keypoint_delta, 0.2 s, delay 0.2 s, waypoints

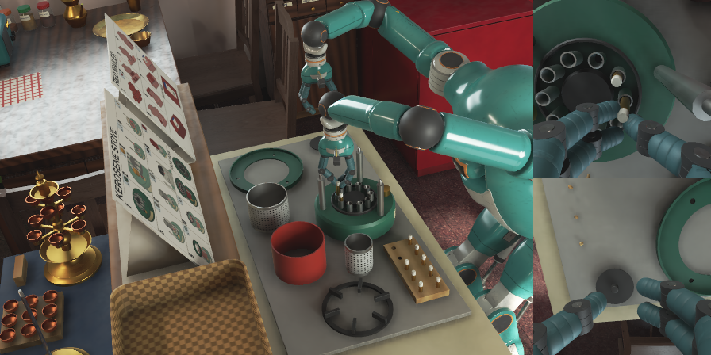R 44 1045 1731, -1 100 0, -98 -1 -19, 25, tips 0 -22 146, 12 20 147, -12 20 147. L 75 1106 1440, 1 100 0, -100 1 10, 0, tips 0 9 145, 12 -10 148, -12 -6 146. Base. Camera 1245, -6 60 80, 99 11 0

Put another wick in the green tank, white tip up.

R500500500504499502495499500t500500500i500500500m500500500 L497520502t500497499i500506498m500500501 B500499500
